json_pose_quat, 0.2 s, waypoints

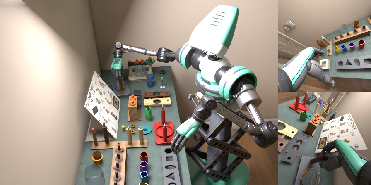R 428 -573 165, -1 0 -100, 57 82 -1, 29, tips 15 25 125, 24 68 125, 6 69 125, -10 40 66, -21 39 60. L 471 371 309, 0 0 -100, -100 0 0, 96, tips 15 12 123, 21 -106 124, 4 -106 125, -12 -107 122, -28 -104 102. Base. Camera 991 1209 1226, -31 -78 -54, -91 41 -8
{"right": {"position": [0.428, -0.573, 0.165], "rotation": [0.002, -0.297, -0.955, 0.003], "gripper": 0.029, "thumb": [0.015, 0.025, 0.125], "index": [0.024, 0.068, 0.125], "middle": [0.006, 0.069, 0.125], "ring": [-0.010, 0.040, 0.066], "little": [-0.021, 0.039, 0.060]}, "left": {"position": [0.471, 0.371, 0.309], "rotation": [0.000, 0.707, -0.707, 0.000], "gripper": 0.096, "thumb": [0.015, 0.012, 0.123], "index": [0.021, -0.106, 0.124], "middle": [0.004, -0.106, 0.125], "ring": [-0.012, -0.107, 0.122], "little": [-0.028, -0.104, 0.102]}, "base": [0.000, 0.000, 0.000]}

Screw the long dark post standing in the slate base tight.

{"right": {"position": [0.429, -0.575, 0.166], "rotation": [0.002, -0.298, -0.954, 0.003], "gripper": 0.020, "thumb": [0.015, 0.030, 0.125], "index": [0.024, 0.063, 0.125], "middle": [0.006, 0.066, 0.125]}}
